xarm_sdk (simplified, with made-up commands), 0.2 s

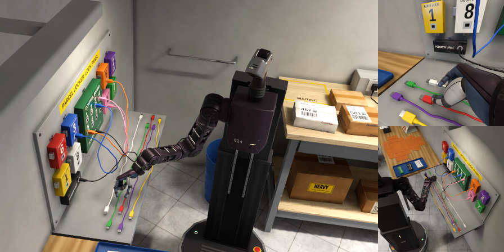R 364 -455 909, 67 12 -73, 19 -98 1, 13, tips 13 22 105, 13 57 105, 5 37 62, -9 34 55, -18 33 50. Base. Camera 1429 54 2152, -79 -18 -59, -28 96 8
arm.set_servo_cartesian([364.4, -455.2, 908.7, 179.2, -42.8, 11.5])
arm.set_gripper_position(132)
arm.move_thumb(12.6, 21.8, 104.6)
arm.move_index(12.7, 57.2, 105.5)
arm.move_middle(5.4, 36.7, 62.2)
arm.move_ring(-8.5, 33.6, 55.5)
arm.move_little(-18.2, 32.6, 49.9)
base.move(0.0, 0.0, 0.0)

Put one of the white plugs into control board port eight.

arm.set_servo_cartesian([370.9, -484.2, 897.2, 179.2, -42.8, 10.6])
arm.set_gripper_position(130)
arm.move_thumb(12.4, 22.4, 104.9)
arm.move_index(12.5, 56.9, 105.4)
arm.move_middle(5.3, 36.0, 61.7)
arm.move_ring(-8.6, 33.5, 55.4)
arm.move_little(-18.0, 32.6, 49.9)
base.move(0.0, -0.2, 0.0)
